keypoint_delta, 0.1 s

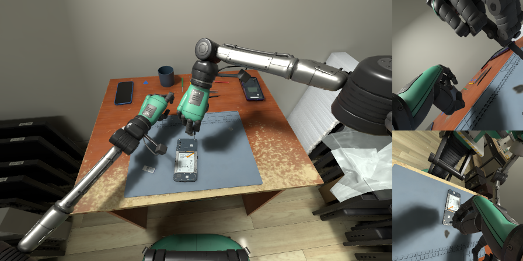R 1 411 322, -6 99 10, -35 7 -93, 0, tips 13 38 125, 21 48 122, 4 54 123, -9 33 67, -19 34 62. L -97 434 442, 26 63 73, -38 76 -52, 10, tips 17 -29 107, 18 -65 108, 6 -43 74, -10 -40 66, -21 -40 60. Base. Head 0 44. Camera 1258, 0 80 60, 100 0 0

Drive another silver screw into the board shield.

R500500500502500504498501496t498508497i500499500m501495498r500500500l501500500 L500500500502497502498503498t500500500i500501500m500500500r500500499l500500500 B500500500 E500500
